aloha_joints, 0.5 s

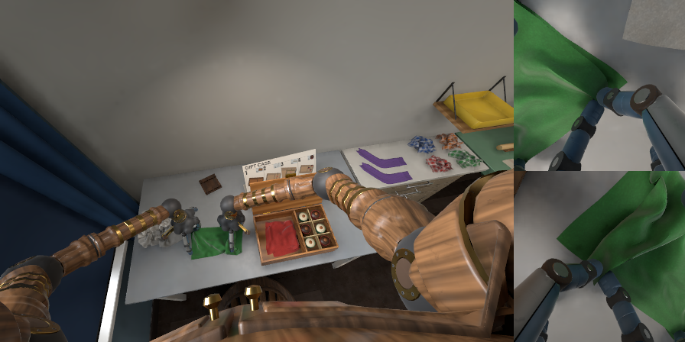R joints 20 47 -117 79 47 -59 -2, 484 48 54, 1 6 -100, 13 99 6, 0, tips 0 -9 179, 116 0 177, 0 10 179, -116 0 177. L joints 62 50 -126 86 49 -58 -50, 511 254 55, -1 -7 -100, 14 99 -7, 0, tips 0 10 178, 115 0 177, -3 -9 180, -115 0 177. Torso joints 693. Base. Camera 107 -12 1126, 55 -11 -83, -19 -98 0
[1.083, 0.877, -2.194, 1.505, 0.859, -1.015, -0.873, 0.00, 0.000, 0.010, 0.178, 0.115, 0.000, 0.177, -0.003, -0.009, 0.180, -0.115, 0.000, 0.177, 0.352, 0.820, -2.041, 1.374, 0.824, -1.028, -0.037, 0.00, 0.000, -0.009, 0.179, 0.116, 0.000, 0.177, 0.000, 0.010, 0.179, -0.116, 0.000, 0.177, 0.693, 0.000, 0.000, 0.000]

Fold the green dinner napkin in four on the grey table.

[1.084, 0.870, -2.191, 1.482, 0.867, -0.993, -0.894, 0.00, 0.000, -0.004, 0.170, 0.115, 0.000, 0.177, 0.000, 0.016, 0.163, -0.115, 0.000, 0.177, 0.350, 0.815, -2.038, 1.360, 0.826, -1.014, -0.048, 0.00, 0.000, 0.008, 0.169, 0.116, 0.000, 0.177, 0.000, -0.013, 0.164, -0.116, 0.000, 0.176, 0.693, 0.000, 0.000, 0.000]
